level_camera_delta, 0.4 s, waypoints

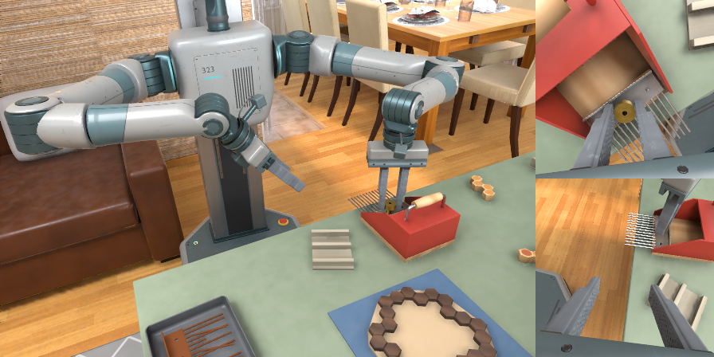R 21 510 782, 59 77 25, 39 0 -92, 70. L 266 609 790, 0 100 0, -100 0 9, 29. Camera 653, -4 55 84, 100 7 0

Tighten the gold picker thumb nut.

L500500500500500500512
